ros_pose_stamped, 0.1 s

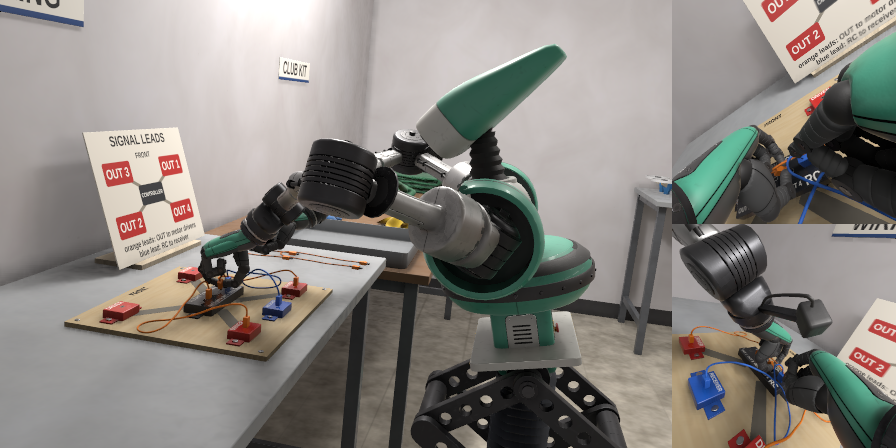R 504 54 70, 9 46 -89, 81 48 33, 0, tips 26 81 90, 21 108 123, 6 44 75, -10 40 66, -21 40 59. L 565 134 31, 10 -4 -99, -99 -12 -9, 0, tips 19 -36 107, 19 -54 109, 7 -45 62, -10 -43 56, -22 -42 50. Base. Camera 46 1324 419, 24 -95 -19, -96 -26 8
right_pose: {position: {x: 0.5035, y: 0.0536, z: 0.0697}, orientation: {x: -0.453, y: -0.859, z: -0.228, w: 0.070}}
right_gripper: {position: 0.0000}
right_thumb: {thumb_x: 0.0258, thumb_y: 0.0815, thumb_z: 0.0903}
right_index: {index_x: 0.0209, index_y: 0.1077, index_z: 0.1235}
right_middle: {middle_x: 0.0063, middle_y: 0.0438, middle_z: 0.0745}
right_ring: {ring_x: -0.0101, ring_y: 0.0403, ring_z: 0.0658}
right_little: {little_x: -0.0214, little_y: 0.0396, little_z: 0.0592}
left_pose: {position: {x: 0.5647, y: 0.1340, z: 0.0311}, orientation: {x: -0.745, y: 0.665, z: -0.051, w: 0.016}}
left_gripper: {position: 0.0000}
left_thumb: {thumb_x: 0.0189, thumb_y: -0.0359, thumb_z: 0.1069}
left_index: {index_x: 0.0187, index_y: -0.0539, index_z: 0.1093}
left_middle: {middle_x: 0.0065, middle_y: -0.0451, middle_z: 0.0619}
left_ring: {ring_x: -0.0100, ring_y: -0.0432, ring_z: 0.0556}
left_little: {little_x: -0.0219, little_y: -0.0418, little_z: 0.0504}
base: {forward: 0.0000, left: 0.0000, turn_left: 0.000}

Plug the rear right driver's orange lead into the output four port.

right_pose: {position: {x: 0.5068, y: 0.0495, z: 0.0743}, orientation: {x: -0.460, y: -0.857, z: -0.218, w: 0.077}}
right_thumb: {thumb_x: 0.0266, thumb_y: 0.0837, thumb_z: 0.0878}
right_index: {index_x: 0.0200, index_y: 0.1035, index_z: 0.1250}
right_middle: {middle_x: 0.0066, middle_y: 0.0431, middle_z: 0.0737}
right_ring: {ring_x: -0.0101, ring_y: 0.0403, ring_z: 0.0659}
right_little: {little_x: -0.0214, little_y: 0.0395, little_z: 0.0592}
left_pose: {position: {x: 0.5645, y: 0.1340, z: 0.0322}, orientation: {x: -0.745, y: 0.665, z: -0.051, w: 0.016}}
left_gripper: {position: 0.0006}
left_thumb: {thumb_x: 0.0214, thumb_y: -0.0596, thumb_z: 0.0898}
left_index: {index_x: 0.0247, index_y: -0.0307, index_z: 0.0894}
left_middle: {middle_x: 0.0065, middle_y: -0.0450, middle_z: 0.0622}
left_ring: {ring_x: -0.0101, ring_y: -0.0434, ring_z: 0.0555}
left_little: {little_x: -0.0216, little_y: -0.0418, little_z: 0.0503}
base: {forward: -0.0001, left: 0.0000, turn_left: -0.001}
